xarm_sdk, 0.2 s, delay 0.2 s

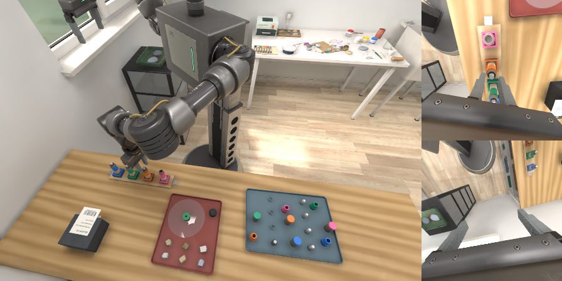R 391 -229 1351, 1 -9 -100, 79 61 -5, 110. L 489 132 926, 0 0 -100, 91 41 0, 28. Base. Camera 522 675 1646, -39 -50 -78, -78 63 -2
right.set_servo_cartesian([390.8, -228.5, 1351.2, -177.1, 4.2, 127.6])
right.set_gripper_position(850)
left.set_servo_cartesian([489.0, 131.5, 925.7, 180.0, 0.0, 114.3])
left.set_gripper_position(214)
base.move(0.0, 0.0, 0.0)

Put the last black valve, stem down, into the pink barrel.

right.set_servo_cartesian([390.2, -228.3, 1351.4, -177.2, 4.2, 127.6])
left.set_servo_cartesian([459.8, 196.8, 940.6, 180.0, 0.0, 114.3])
base.move(0.1, 0.0, 0.0)
